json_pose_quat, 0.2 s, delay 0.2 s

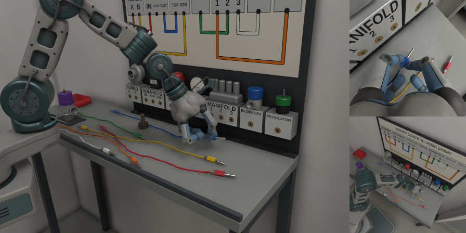R 628 -197 47, 39 -33 -86, -91 -29 -30, 27, tips 0 -25 162, 3 0 151, 0 20 124, -21 0 124. Base. Camera 61 -771 431, 57 74 -36, 78 -63 -5
{"arm": {"position": [0.628, -0.197, 0.047], "rotation": [0.010, 0.760, -0.594, 0.263], "gripper": 0.027, "thumb": [0.000, -0.025, 0.162], "index": [0.003, 0.000, 0.151], "middle": [0.000, 0.020, 0.124], "ring": [-0.021, 0.000, 0.124]}, "base": [0.000, 0.000, 0.000]}

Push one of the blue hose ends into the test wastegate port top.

{"arm": {"position": [0.616, -0.170, 0.094], "rotation": [0.011, 0.847, -0.465, 0.259], "gripper": 0.012, "thumb": [0.000, -0.012, 0.157], "index": [0.005, 0.000, 0.152], "middle": [0.000, 0.021, 0.125], "ring": [-0.020, 0.000, 0.124]}}
